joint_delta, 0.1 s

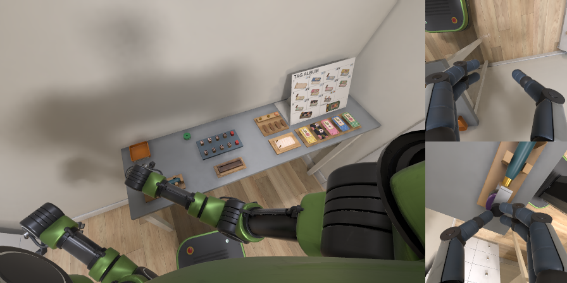R joints -54 16 80 -12 -58 -162, 419 219 101, 0 0 -100, -78 -63 0, 9, tips 0 -13 143, 12 13 145, -12 12 145. L joints 46 -13 119 -23 -73 -144, 293 502 132, 0 0 -100, 15 99 0, 51, tips 0 34 145, 12 -33 146, -12 -33 146. Torso joints 782. Base. Camera 99 -13 922, 50 -12 -86, -22 -97 0

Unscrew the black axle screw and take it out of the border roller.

R502498504507502494520t500490503i500509501m500510502 L500500500500500500499t500500500i500500500m500500500 B500500500
